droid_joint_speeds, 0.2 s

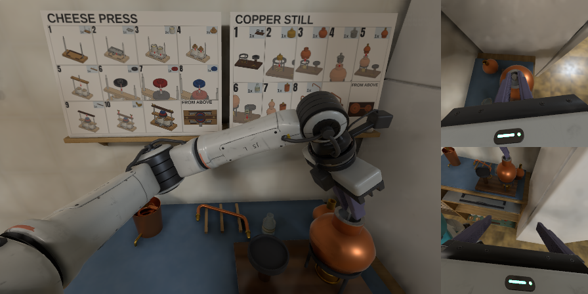R joints -9 58 61 137 -71 103 -5, 316 -322 1131, 51 46 -73, 67 -74 0, 128. L joints 81 25 -62 95 -113 85 27, 575 26 1083, 44 -33 -84, -60 -80 0, 18. Torso joints 391. Base. Head 37 26. Camera 143 55 1391, 71 54 -44, 60 -80 0

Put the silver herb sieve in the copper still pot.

[0.00, 0.00, 0.00, 0.00, 0.00, 0.00, 0.00, 0.00, 0.00, 0.00, 0.00, 0.00, 0.00, 0.00, 0.00, 0.69, 0.000, 0.000, 0.000, 0.00, 0.00, 0.00]
